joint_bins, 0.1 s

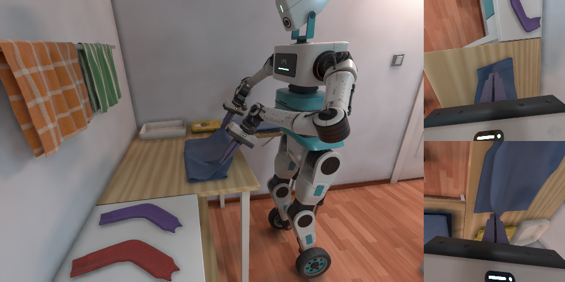R joints 32 53 -62 136 21 -102 156, 388 -262 860, 45 -25 -86, 89 7 45, 3. L joints 53 49 -80 122 24 -74 -17, 491 169 861, 60 -5 -80, 79 -7 61, 3. Torso joints 397. Base. Camera 663 994 1322, -14 -91 -40, -98 18 -6

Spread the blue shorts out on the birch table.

127 129 127 129 125 129 129 0 127 130 127 129 124 130 128 0 128 128 128 128
